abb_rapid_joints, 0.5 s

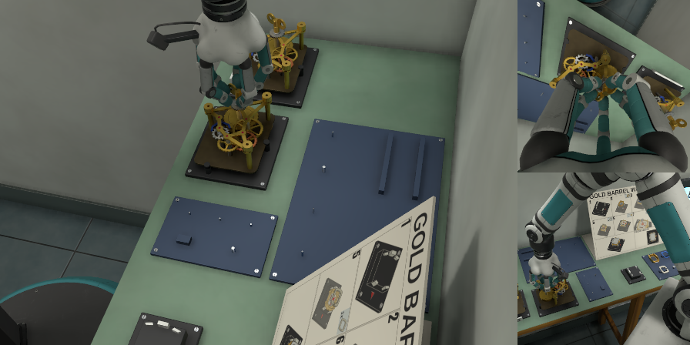R joints -4 32 113 0 35 -25, 544 36 97, 0 0 -100, 87 49 0, 22, tips 0 -19 147, 18 -6 147, 11 15 147, -11 15 146, -18 -6 147. Torso joints 768. Base. Camera 421 -609 711, 14 61 -78, 95 -30 -6
MoveAbsJ [-4.2,31.9,113.1,-0.2,35.0,-25.2], vmax, fine, tool0;
g_MoveTo 21.7;
Set_thumb [0.0,-18.7,146.5];
Set_index [17.9,-5.7,146.5];
Set_middle [11.2,15.3,146.7];
Set_ring [-11.0,15.2,146.2];
Set_little [-18.1,-6.1,146.6];
Set_torso [768.4];
Set_base [0.0,0.0,0.0];

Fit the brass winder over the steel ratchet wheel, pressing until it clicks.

MoveAbsJ [-4.2,31.2,113.1,-0.2,35.6,-25.2], vmax, fine, tool0;
g_MoveTo 22.0;
Set_thumb [0.0,-18.8,147.3];
Set_index [18.5,-6.4,146.2];
Set_middle [11.2,15.0,146.8];
Set_ring [-11.0,16.0,146.0];
Set_little [-18.1,-5.7,146.4];
Set_base [0.1,0.1,0.0];
